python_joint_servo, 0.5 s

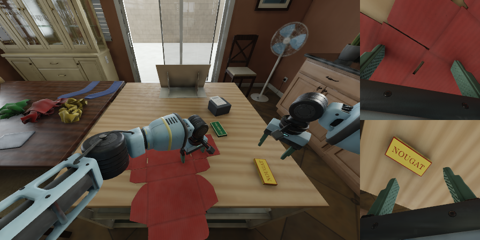R joints 107 65 -80 105 85 -92 -93, 485 -371 146, -1 -1 -100, 74 67 -1, 74. L joints 101 -5 -91 57 75 -81 -87, 540 -66 15, 0 0 -100, -50 87 0, 110. Torso joints 388. Base. Head 0 42. Camera 203 0 558, 74 0 -67, 0 -100 0
right.servo_j([1.860, 1.135, -1.390, 1.829, 1.490, -1.602, -1.623])
right.gripper.move(0.074)
left.servo_j([1.757, -0.095, -1.594, 0.987, 1.311, -1.411, -1.515])
left.gripper.move(0.110)
torso.move(0.388)
base.move(0.000, 0.000, 0.000)
head.move(0.001, 0.733)

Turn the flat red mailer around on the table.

right.servo_j([1.847, 1.095, -1.368, 1.788, 1.484, -1.613, -1.297])
left.servo_j([1.731, -0.089, -1.590, 0.975, 1.294, -1.406, -1.405])
head.move(-0.001, 0.734)
